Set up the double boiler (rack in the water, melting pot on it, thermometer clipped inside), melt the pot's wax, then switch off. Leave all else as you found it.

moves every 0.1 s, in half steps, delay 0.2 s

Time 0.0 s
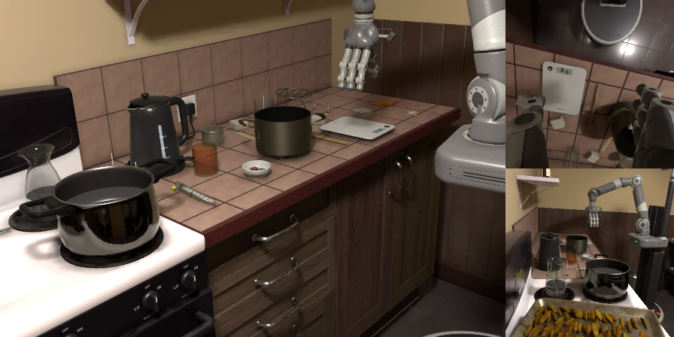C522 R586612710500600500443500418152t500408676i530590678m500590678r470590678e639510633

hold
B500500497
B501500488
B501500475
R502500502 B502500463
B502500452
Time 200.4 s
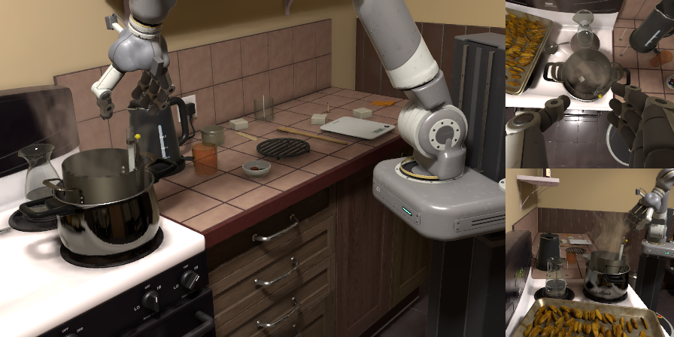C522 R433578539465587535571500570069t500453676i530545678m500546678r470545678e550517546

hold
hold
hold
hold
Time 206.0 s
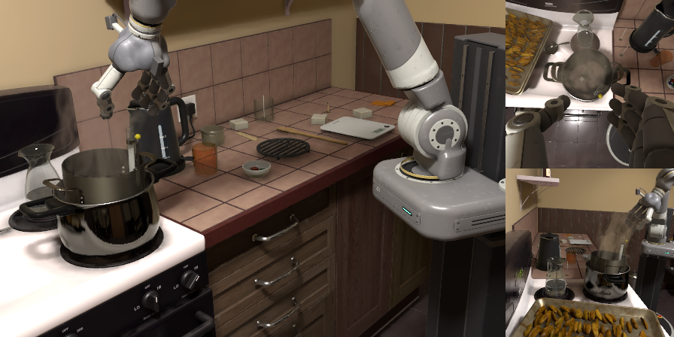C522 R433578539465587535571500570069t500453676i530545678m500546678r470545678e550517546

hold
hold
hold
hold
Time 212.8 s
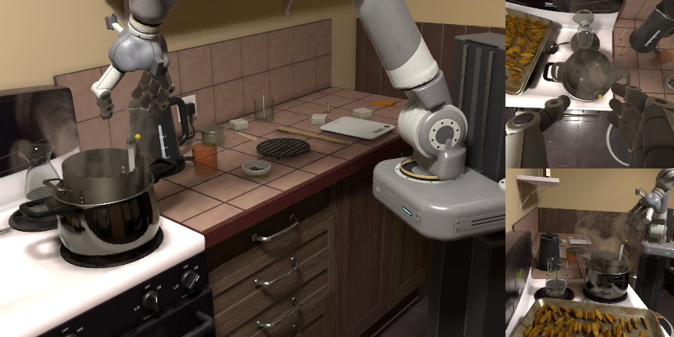C522 R433578539465587535571500570069t500453676i530545678m500546678r470545678e550517546

hold
hold
hold
hold
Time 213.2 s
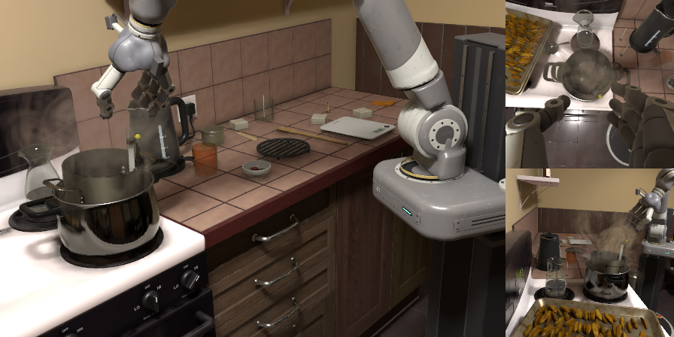C522 R433578539465587535571500570069t500453676i530545678m500546678r470545678e550517546

hold
hold
hold
hold
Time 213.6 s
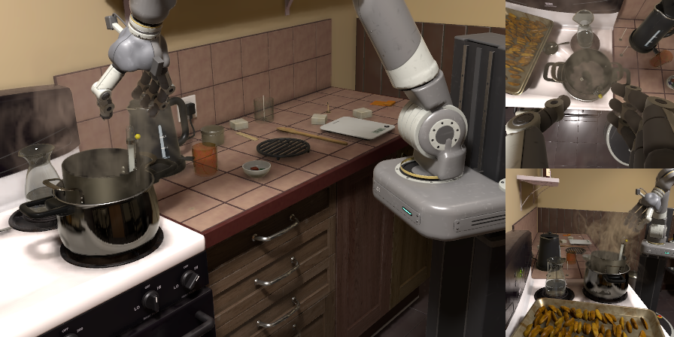C522 R433578539465587535571500570069t500453676i530545678m500546678r470545678e550517546

hold
hold
hold
hold
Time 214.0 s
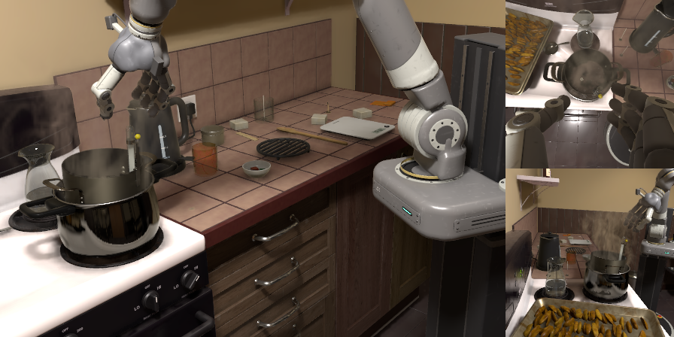C522 R433578539465587535571500570069t500453676i530545678m500546678r470545678e550517546

hold
hold
hold
hold
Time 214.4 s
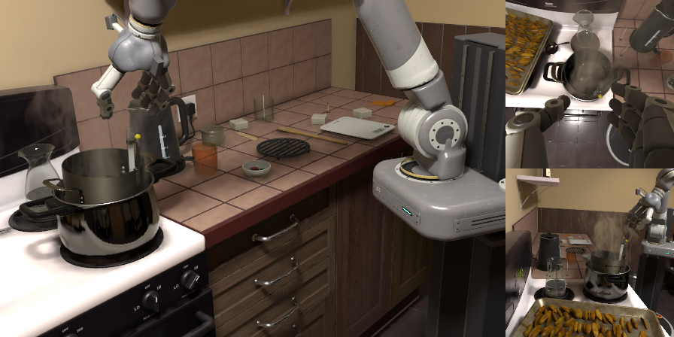C522 R433578539465587535571500570069t500453676i530545678m500546678r470545678e550517546

hold
hold
hold
hold
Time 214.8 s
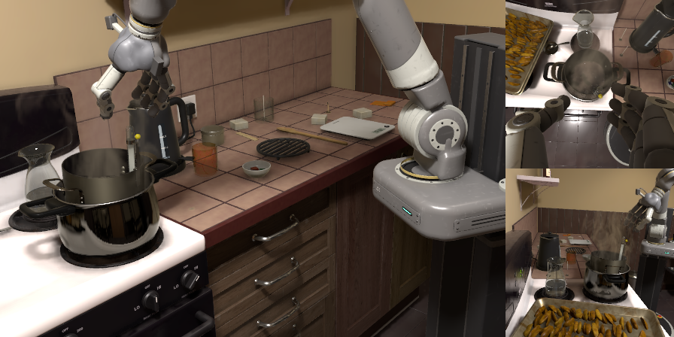C522 R433578539465587535571500570069t500453676i530545678m500546678r470545678e550517546

hold
hold
hold
hold
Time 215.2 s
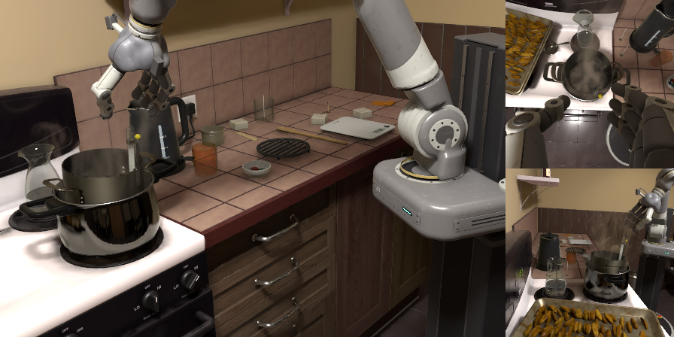C522 R433578539465587535571500570069t500453676i530545678m500546678r470545678e550517546

hold
hold
hold
hold
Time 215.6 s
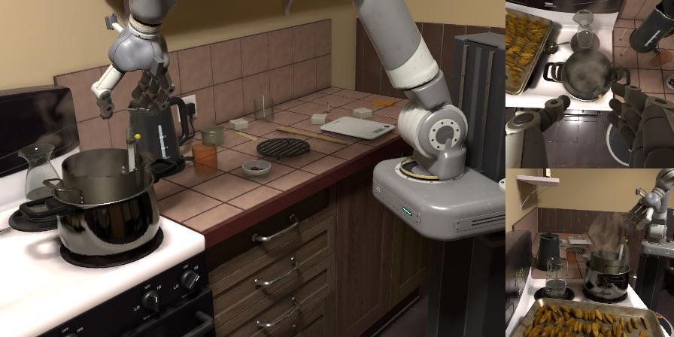C522 R433578539465587535571500570069t500453676i530545678m500546678r470545678e550517546

hold
hold
hold
hold
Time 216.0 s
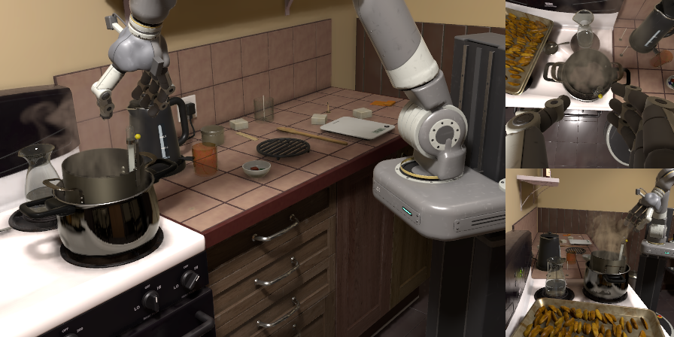C522 R433578539465587535571500570069t500453676i530545678m500546678r470545678e550517546

hold
hold
hold
hold
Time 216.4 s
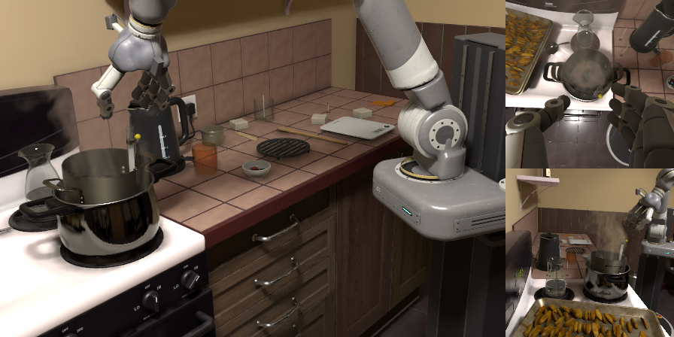C522 R433578539465587535571500570069t500453676i530545678m500546678r470545678e550517546

hold
hold
hold
hold
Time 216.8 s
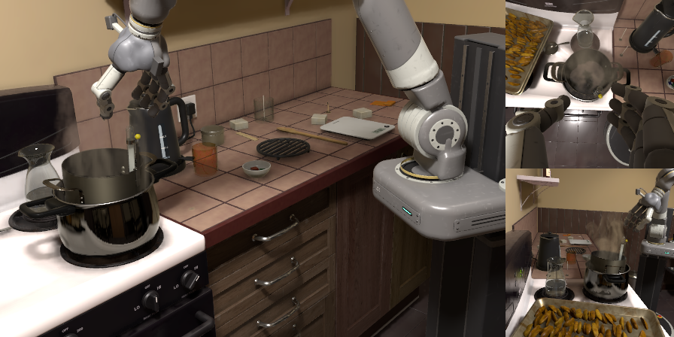C522 R433578539465587535571500570069t500453676i530545678m500546678r470545678e550517546

hold
hold
hold
hold
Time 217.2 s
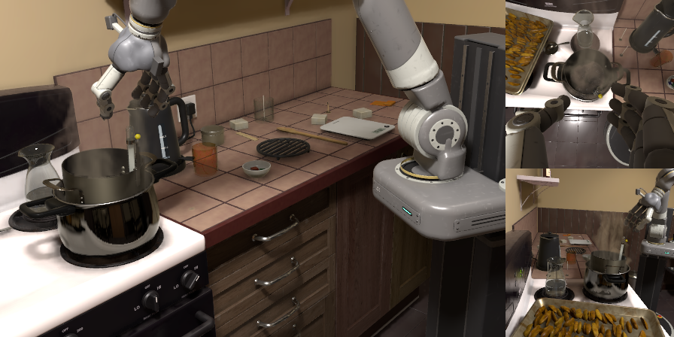C522 R433578539465587535571500570069t500453676i530545678m500546678r470545678e550517546

hold
hold
hold
hold
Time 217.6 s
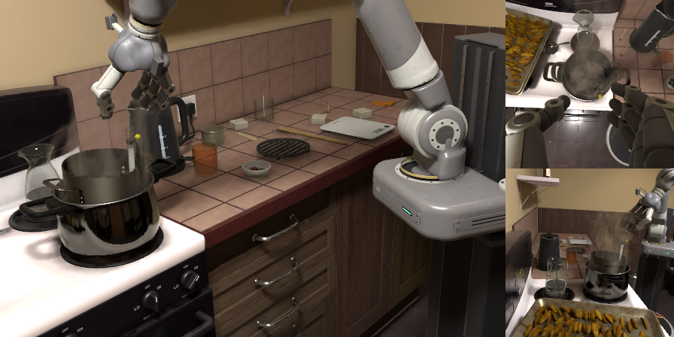C522 R433578539465587535571500570069t500453676i530545678m500546678r470545678e550517546

hold
hold
hold
hold
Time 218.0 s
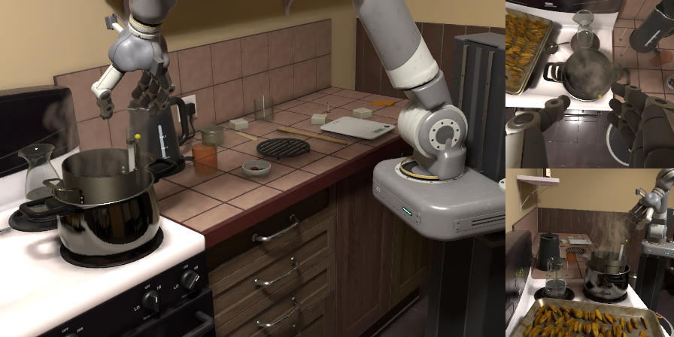C522 R433578539465587535571500570069t500453676i530545678m500546678r470545678e550517546

hold
hold
hold
hold
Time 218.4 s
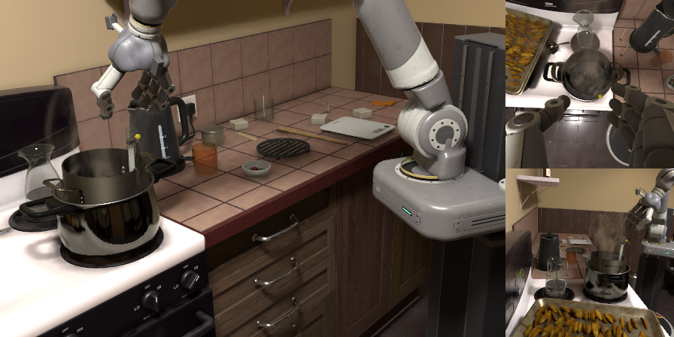C522 R433578539465587535571500570069t500453676i530545678m500546678r470545678e550517546

hold
hold
hold
hold
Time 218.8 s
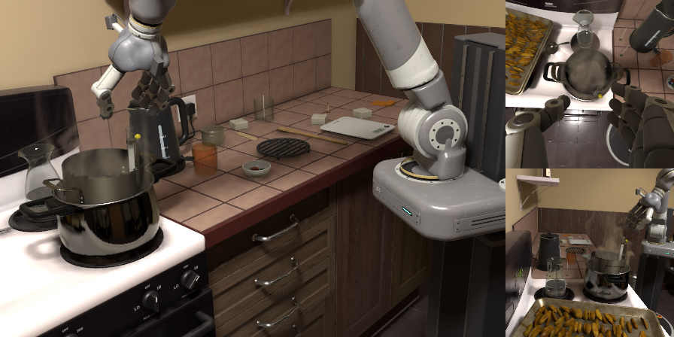C522 R433578539465587535571500570069t500453676i530545678m500546678r470545678e550517546

hold
hold
hold
hold
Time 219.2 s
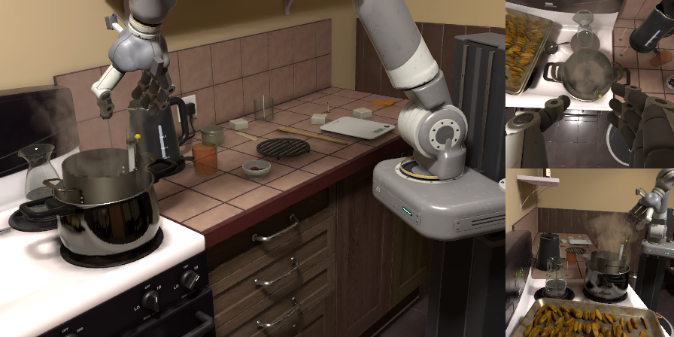C522 R433578539465587535571500570069t500453676i530545678m500546678r470545678e550517546

hold
hold
hold
hold
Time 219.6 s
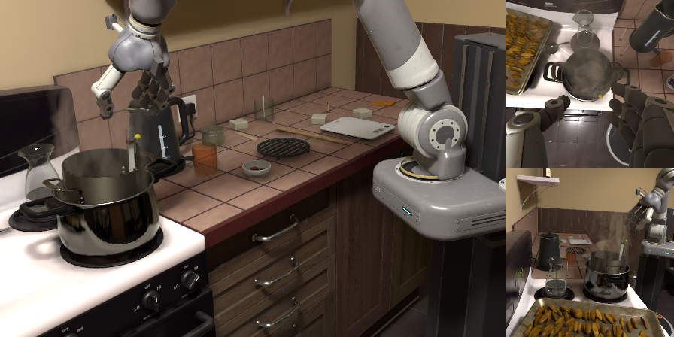C522 R433578539465587535571500570069t500453676i530545678m500546678r470545678e550517546

hold
hold
hold
hold
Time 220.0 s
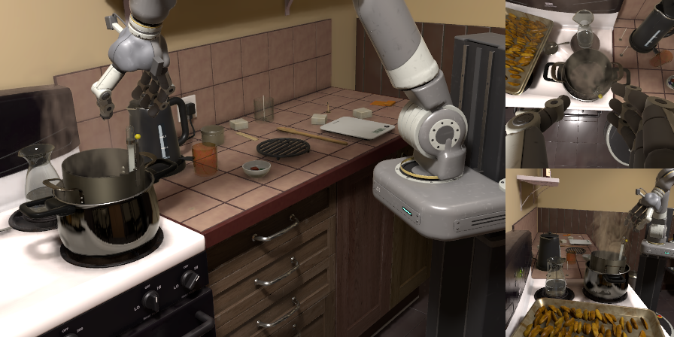C522 R433578539465587535571500570069t500453676i530545678m500546678r470545678e550517546

hold
hold
hold
hold
